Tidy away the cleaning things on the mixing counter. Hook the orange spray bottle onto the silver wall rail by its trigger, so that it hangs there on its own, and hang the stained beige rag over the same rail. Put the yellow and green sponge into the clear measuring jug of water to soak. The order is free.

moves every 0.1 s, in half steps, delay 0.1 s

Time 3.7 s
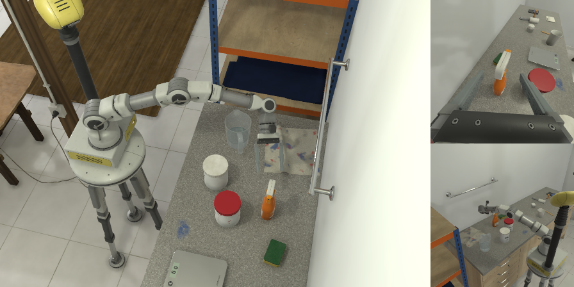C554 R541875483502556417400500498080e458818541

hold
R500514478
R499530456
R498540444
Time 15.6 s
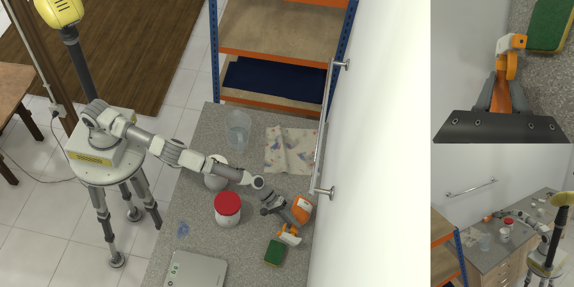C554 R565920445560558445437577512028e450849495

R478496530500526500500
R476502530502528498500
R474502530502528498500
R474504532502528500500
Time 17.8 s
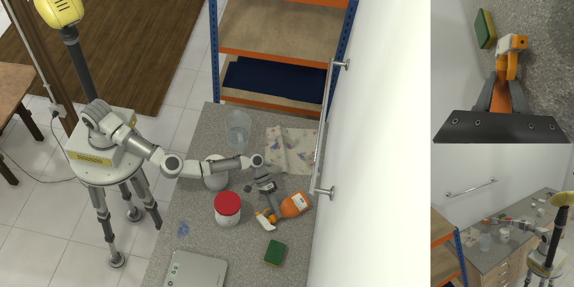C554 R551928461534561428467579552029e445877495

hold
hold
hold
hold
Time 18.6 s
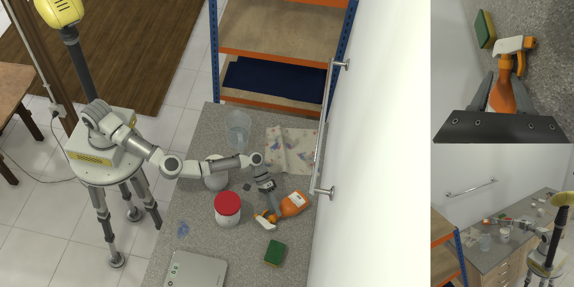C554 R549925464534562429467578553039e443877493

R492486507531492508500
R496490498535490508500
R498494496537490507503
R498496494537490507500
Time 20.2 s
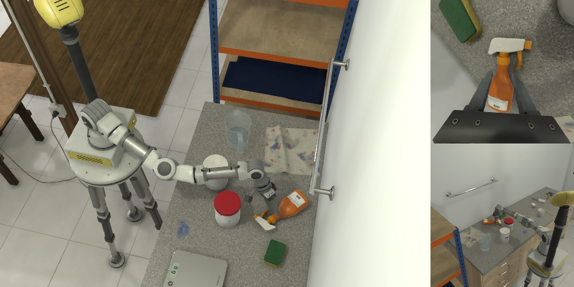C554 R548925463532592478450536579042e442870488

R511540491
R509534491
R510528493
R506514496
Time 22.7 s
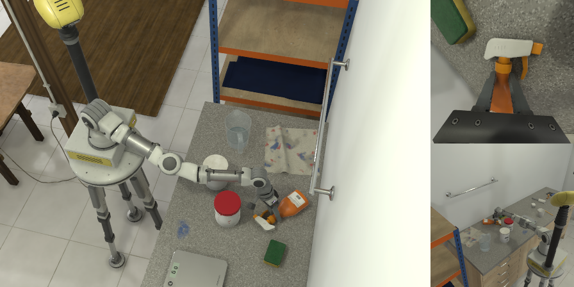C554 R550931462532592478450537578028e445870492

R499450520494478494500
R502446522492476495500
R500446522491476493500
R499446520491476493500
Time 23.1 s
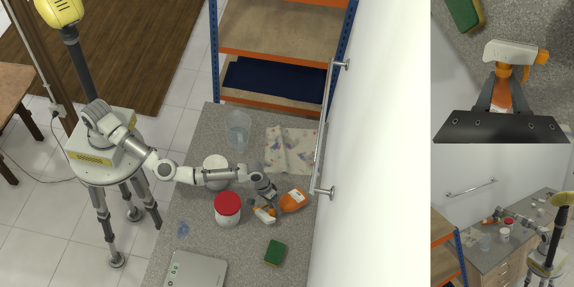C554 R550921466539589478440543567028e439871485

R499452518492476495500e482488473
R501456518490476497500e487484479
R501464516488476497500e485488481
R501472514486476499500
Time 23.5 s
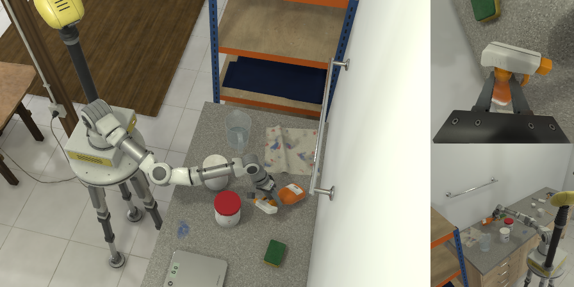C554 R550912469545587478431549553028e436868480

R501476512486476501500
R501478510486476501500
R499480510486476499500
R499480512486476499500
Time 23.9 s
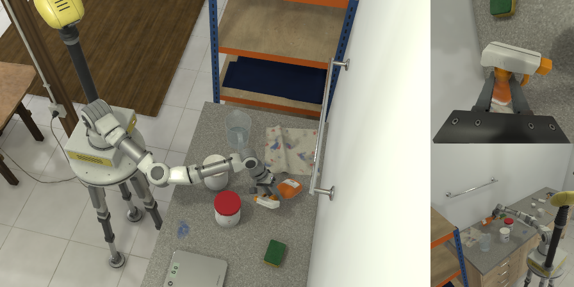C554 R550909472547585477422552534028e435866479

R501480512484476499500
R501480512484476501500
R501480512484476501500
R499480512486476501500
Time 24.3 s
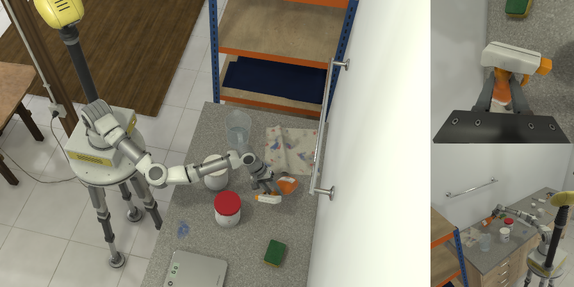C554 R550905474550583475417554514028e434864477

R499480512486474501500
R499480512484474501500
R499480512484476501500
R501480512484476501500e496494494
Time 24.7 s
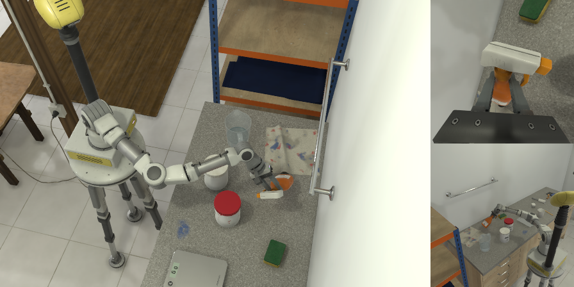C554 R550902477553581475416553492028e433862475

R501480510486476501500e496496494
R501482510486476501500
R499484508486476497500
R501488508486474495500
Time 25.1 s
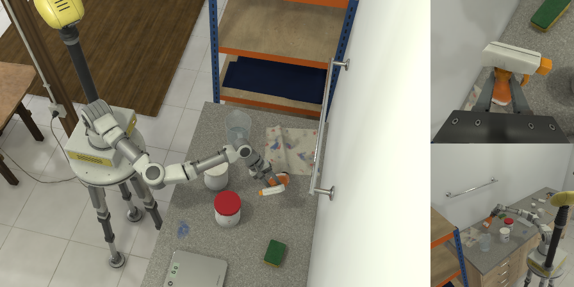C554 R550899479556579475418550471028e431861474

R500492504487474493500
R502492502487474493500
R500494504487474491500
R500494504487476491500
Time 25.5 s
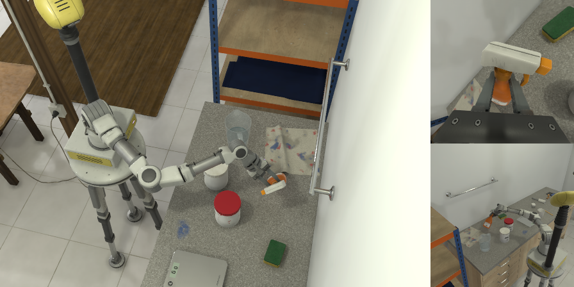C554 R550897480565573479429549450028e427861470

R500494504487476491500
R502492502487474491500
R500494502489474491500
R500494502489474493500e477512488
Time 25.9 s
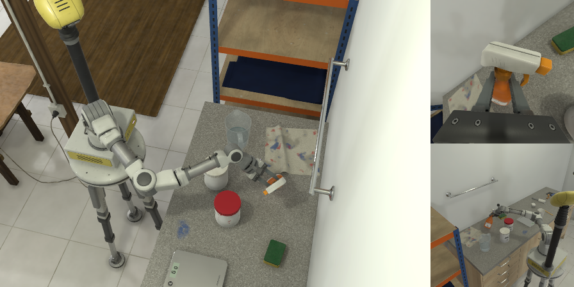C554 R551897480573567485442547433028e422862467

R500494504487474493500
R500494504487474491500
R500494504487474491500
R500494504487474491500
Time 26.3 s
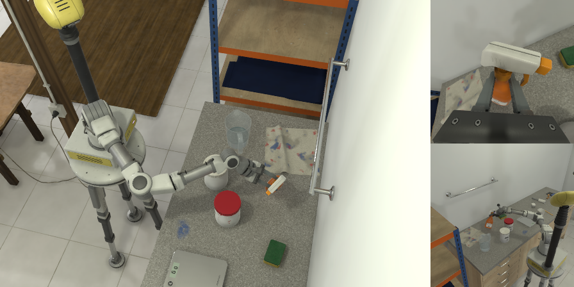C554 R551896481578562492456544421028e418864465

R500494504487474491500
R498494504487476491500
R498492504487476491500
R498494506487474491500
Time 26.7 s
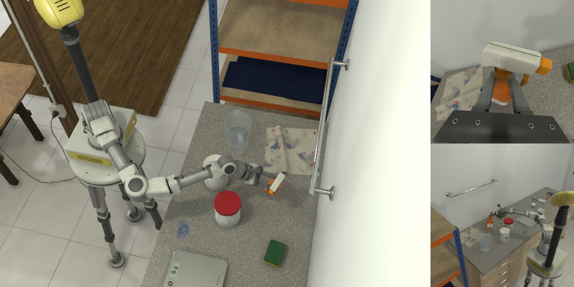C554 R551896481582557500474537411028e415864463

R498496504487474493500
R498494502487476493500e492498495
R498494504487474491500
R498496504487474491500
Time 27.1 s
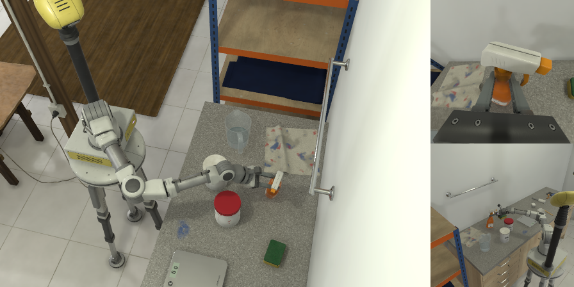C554 R551895482584553510493529405028e413863462

R498496502487476491500
R498494504485474491500
R498494504485474491500
R498494504487474491500
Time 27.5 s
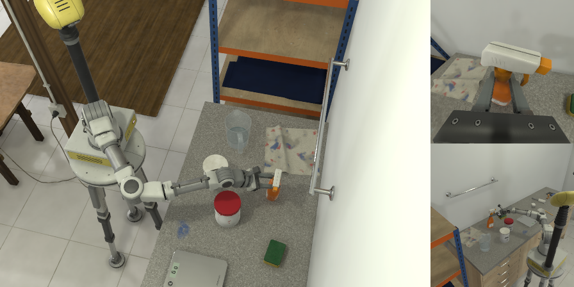C554 R551895483584549522515518403028e412864461

R498496506487474493500
R496496506485474493500
R496496504485476491500
R496496504487476491500
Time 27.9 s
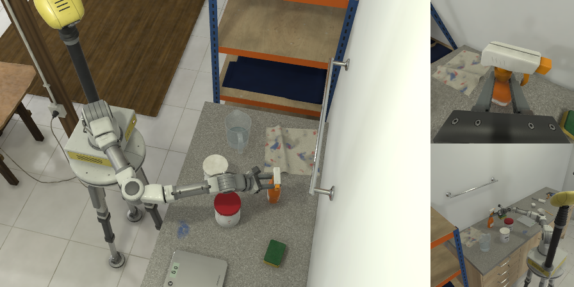C554 R550894484582548531531509405028e413869463

R498496504489478493500
R498496504492482495500
R498496502494490496500
hold
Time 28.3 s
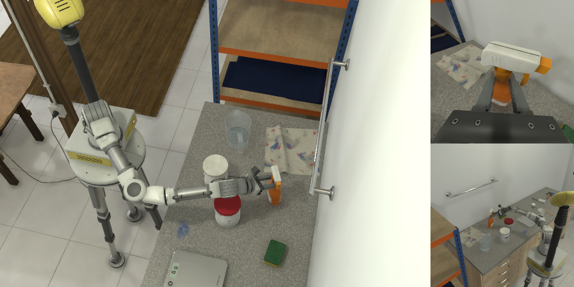C554 R550894485579547539544501410028e415871465

R500498500500500498500
hold
R498498500
R498500500500500500490
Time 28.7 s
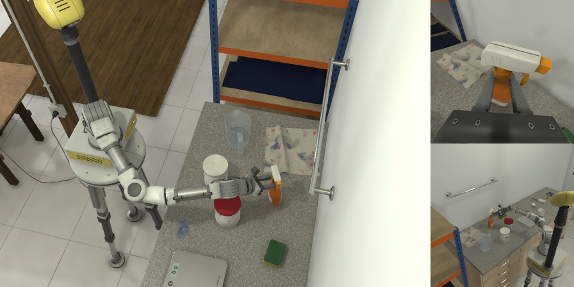C554 R550894485579546539544500410028e415871465

R498506500498500504500
R500512498496500506500
R500514500496500506500
R498514500498500504500
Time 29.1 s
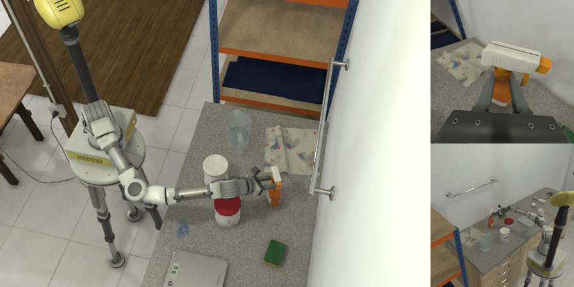C554 R550896485578550539545500410028e416870465

R498512500498500504500
R500512500498500504512
R500506500
hold
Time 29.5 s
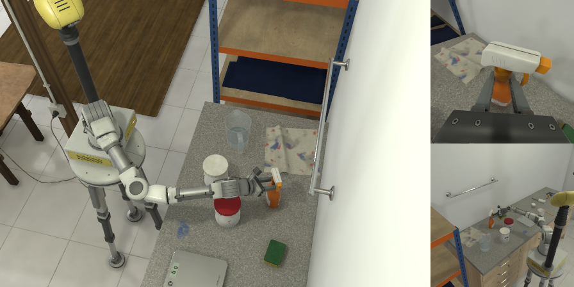C554 R550899485576552538545500410040e416870465

hold
hold
hold
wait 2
R487492493
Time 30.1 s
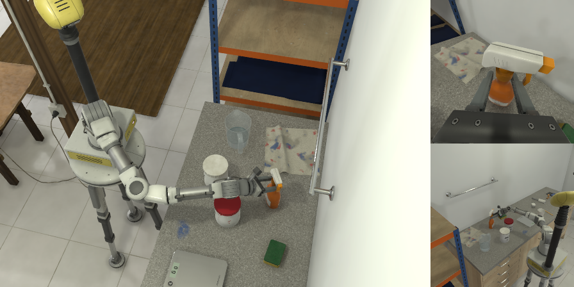C554 R550899485576553538545500410040e416870465

R465474482
R450448475498506500500
R452422477498516502500e443448464
R469408486500528502500e456426469
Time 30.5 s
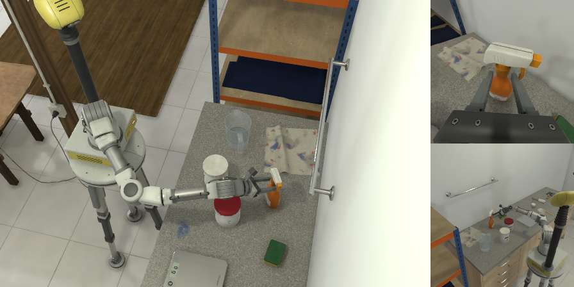C554 R543892481577553535542500409040e407864459

R490406497500534502500e475408480
R502422506500538502503e491406491
R509440507500540502500
R509464509502540502503
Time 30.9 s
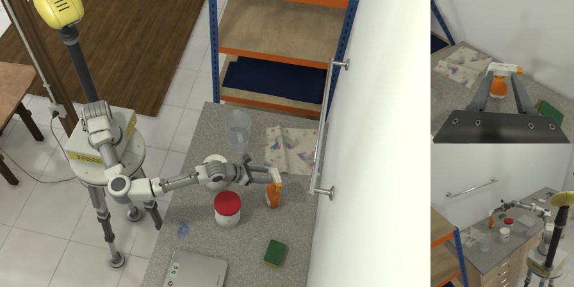C554 R541875481583554515518500402043e405846457

R509484511502540502500
R509496513502542500504
R509500513500542500500e539500517
R509502513500542500503
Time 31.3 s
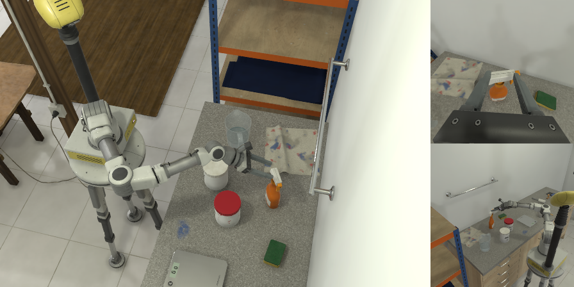C554 R543871483583555488486500401050e410841460

R509502513500542500500
R507504514500540500504
R507504514500540500500
R505502514500540500503
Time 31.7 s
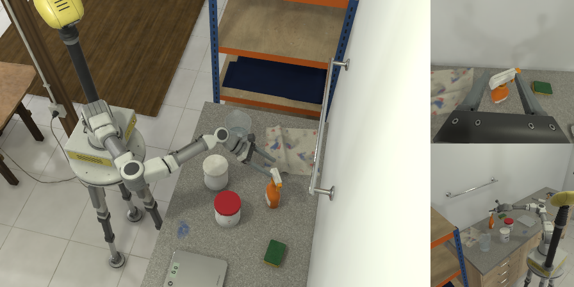C554 R544872486576555466459500409057e421840466

R505502516500542500500
R505504514500542502504
R505504516500542502500e564502556
R503504516500540500504
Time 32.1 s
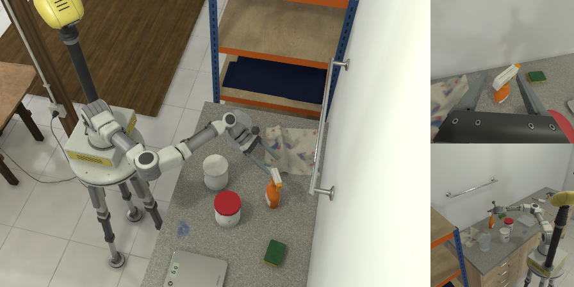C554 R545872489563555445434500425064e434839476

R501504516500540500500
R503504516500540502503
R503502518500542502500
R501504518500542500504
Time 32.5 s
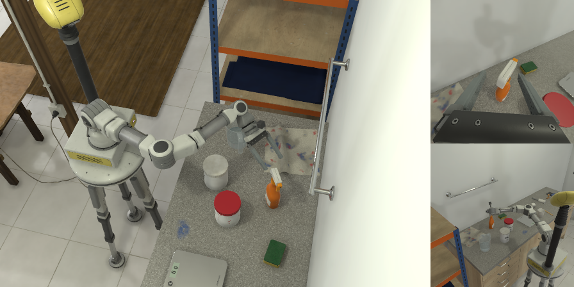C554 R546873492544556430415500447071e446839490

R501504518500540500500
R501504518500538500503
R501502520500538500500
R501502518500534500500
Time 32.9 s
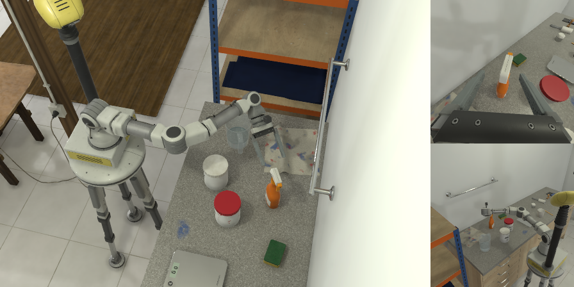C554 R546874496526556421405501469078e456840507

R501502512500526502500
R499502508500516500500
hold
hold
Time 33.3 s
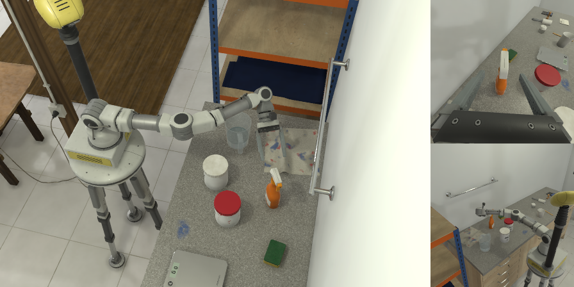C554 R546874498512556418401500485078e459841517

hold
R502516476500498500500
R503530452500496500500
R502540438
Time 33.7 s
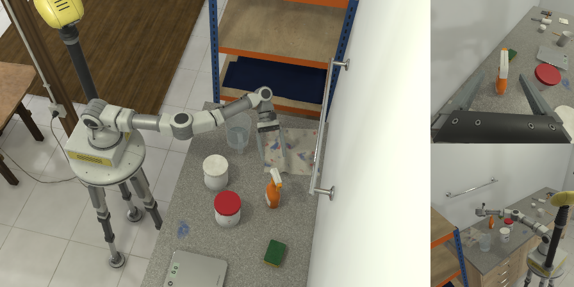C554 R546876495513556418401500484078e458842514

R504538442500496500500
R505532452
R505526460
R504514478
